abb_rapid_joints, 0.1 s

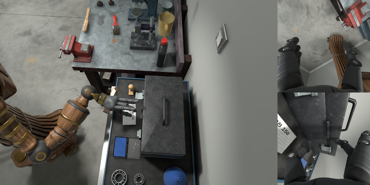R joints -6 40 114 -28 -82 69, 509 -592 133, 45 -84 -31, 23 -23 95, 61, tips 0 -40 145, 23 100 132, 0 38 146, -23 102 129. L joints -6 144 118 -42 62 -71, 435 370 338, 0 0 -100, 0 -100 0, 126, tips 0 76 145, 23 -74 147, 0 -74 147, -23 -74 147. Torso joints 878. Camera 333 -849 1004, 29 33 -90, 75 -66 0
T_ROB_R: MoveAbsJ [-6.3,40.4,114.3,-28.4,-82.1,69.0], vmax, fine, tool0;
T_ROB_R: g_MoveTo 61.1;
T_ROB_R: Set_thumb [0.0,-40.4,144.8];
T_ROB_R: Set_index [23.0,99.7,131.8];
T_ROB_R: Set_middle [0.0,38.4,146.1];
T_ROB_R: Set_ring [-23.0,102.5,129.2];
T_ROB_L: MoveAbsJ [-6.4,143.5,118.3,-42.2,61.5,-71.3], vmax, fine, tool0;
T_ROB_L: g_MoveTo 126.1;
T_ROB_L: Set_thumb [0.0,75.8,144.9];
T_ROB_L: Set_index [23.0,-74.1,146.5];
T_ROB_L: Set_middle [0.0,-74.1,146.5];
T_ROB_L: Set_ring [-23.0,-74.1,146.5];
Set_torso [878.1];

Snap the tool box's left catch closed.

T_ROB_R: MoveAbsJ [-4.2,30.8,110.5,-38.1,-72.6,67.3], vmax, fine, tool0;
T_ROB_R: g_MoveTo 61.9;
T_ROB_R: Set_thumb [0.0,-40.7,144.8];
T_ROB_R: Set_index [23.0,103.4,128.3];
T_ROB_R: Set_middle [0.0,39.3,146.1];
T_ROB_R: Set_ring [-23.0,103.1,129.4];
T_ROB_L: MoveAbsJ [-6.4,143.6,118.3,-42.1,61.5,-71.3], vmax, fine, tool0;
